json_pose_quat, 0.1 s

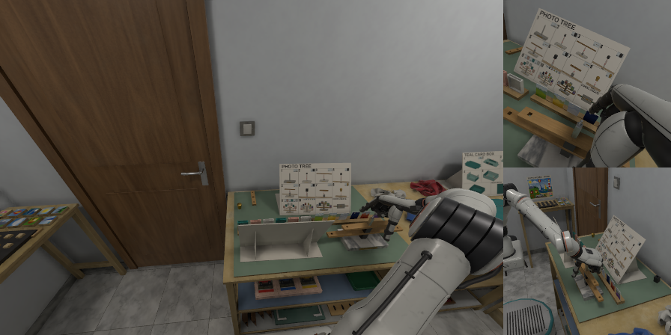R 506 -473 138, 1 26 -96, 100 2 2, 96, tips 21 -14 176, 21 144 178, 9 62 105, -14 57 94, -30 56 85. Base. Camera 30 145 775, 84 -8 -53, -9 -100 0
{"arm": {"position": [0.506, -0.473, 0.138], "rotation": [0.089, -0.693, -0.709, -0.100], "gripper": 0.096, "thumb": [0.021, -0.014, 0.176], "index": [0.021, 0.144, 0.178], "middle": [0.009, 0.062, 0.105], "ring": [-0.014, 0.057, 0.094], "little": [-0.030, 0.056, 0.085]}, "base": [0.000, 0.000, 0.000]}

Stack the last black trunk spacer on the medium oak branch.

{"arm": {"position": [0.505, -0.473, 0.155], "rotation": [0.088, -0.693, -0.709, -0.100], "gripper": 0.078, "thumb": [0.021, -0.001, 0.177], "index": [0.022, 0.132, 0.178], "little": [-0.030, 0.055, 0.085]}}
